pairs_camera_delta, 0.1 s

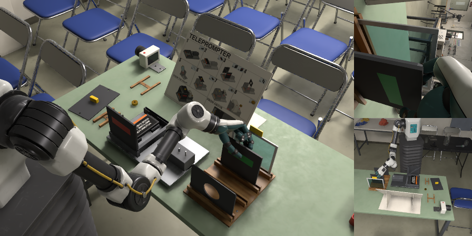R 219 107 1210, 56 83 4, 68 -49 55, 36, tips 15 21 124, 24 72 126, 6 72 126, -10 40 66, -22 39 59. Base. Camera 1067, 0 -72 -69

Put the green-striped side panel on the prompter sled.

grip=-10 thumb thumb_x=+0 thumb_y=+5 thumb_z=+0 index index_x=+0 index_y=-5 index_z=+0 middle middle_x=+0 middle_y=-6 middle_z=+0 ring ring_x=+0 ring_y=+0 ring_z=+0 little little_x=+0 little_y=+1 little_z=+0
